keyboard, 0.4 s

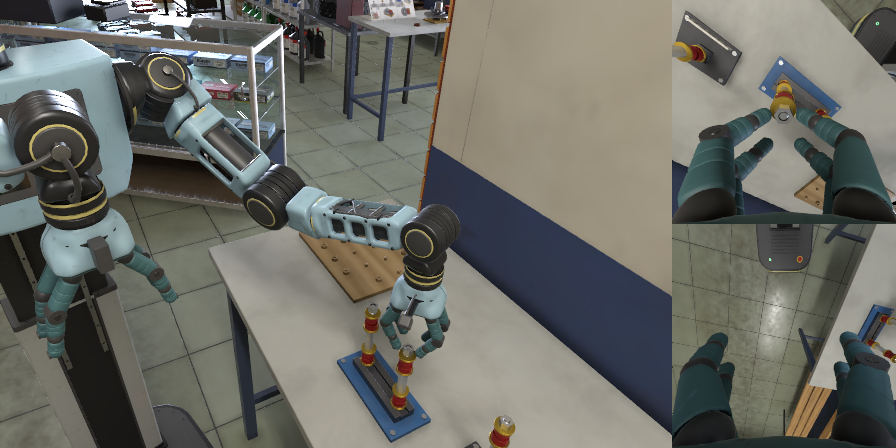R -252 410 407, 0 100 0, 74 0 67, 112, tips 19 -66 131, 19 66 131, -19 66 131, -19 -66 131. L 150 617 561, 0 100 0, -91 0 42, 24, tips 19 20 131, 19 -20 131, -19 -20 131, -19 20 131. Base. Camera 802, 2 57 82, 100 -3 0

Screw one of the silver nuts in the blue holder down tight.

L> a16 s5 q50 x1
